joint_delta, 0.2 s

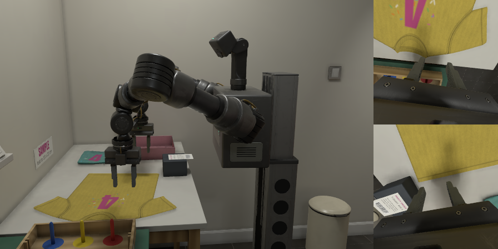R joints 119 15 -114 114 -64 19 -81, 460 -112 125, 0 0 -100, 100 -2 0, 50. L joints 123 36 -123 119 -67 17 77, 468 270 125, 0 0 -100, -100 2 0, 50. Torso joints 596. Base. Camera 272 1254 534, -1 -98 -21, -100 1 0

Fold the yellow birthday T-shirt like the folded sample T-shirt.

R458486482492514455496500 L455503490503517449504500 B500500500
